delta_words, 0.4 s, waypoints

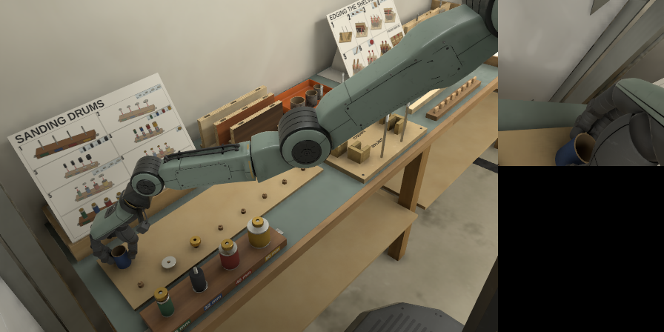R -393 770 635, -2 100 0, -100 -2 -4, 29, tips 20 32 149, 31 81 150, 8 81 150, -13 48 76. Base. Camera 815, -6 63 77, 100 9 0

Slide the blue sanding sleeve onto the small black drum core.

R up 27 tipaway 0 close 15t501509498i499495499m500495499r500501495 B500500500
